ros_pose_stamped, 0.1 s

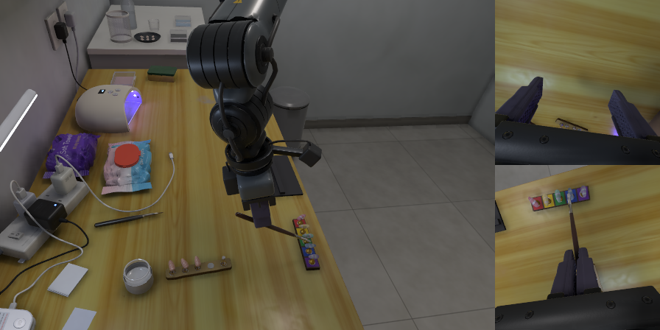R 398 -170 112, -22 1 -98, 5 100 0, 7. L 434 166 116, 12 0 -99, 0 100 0, 94. Base. Camera 512 207 540, -16 -76 -63, -99 16 7
right_pose: {position: {x: 0.3979, y: -0.1705, z: 0.1120}, orientation: {x: -0.023, y: -0.994, z: -0.001, w: 0.110}}
right_gripper: {position: 0.0072}
left_pose: {position: {x: 0.4340, y: 0.1660, z: 0.1155}, orientation: {x: 0.000, y: 0.998, z: 0.001, w: 0.060}}
left_gripper: {position: 0.0940}
base: {forward: 0.0000, left: 0.0000, turn_left: 0.000}

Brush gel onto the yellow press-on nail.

right_pose: {position: {x: 0.3976, y: -0.1691, z: 0.1090}, orientation: {x: -0.023, y: -0.994, z: -0.001, w: 0.110}}
right_gripper: {position: 0.0070}
left_pose: {position: {x: 0.4342, y: 0.1673, z: 0.1158}, orientation: {x: 0.000, y: 0.998, z: 0.001, w: 0.060}}
base: {forward: 0.0000, left: 0.0003, turn_left: 0.000}
